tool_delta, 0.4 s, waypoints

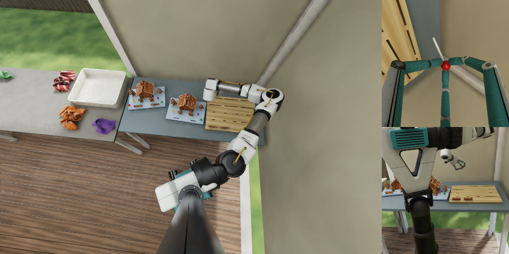R 273 948 702, 53 58 61, 46 -81 37, 15, tips 0 -12 198, 12 7 199, -13 8 199. Base. Camera 1186, 0 93 36, 100 0 0

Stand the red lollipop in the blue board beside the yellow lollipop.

R500500500500500500486t500507498i488496496m514493495 B457498638
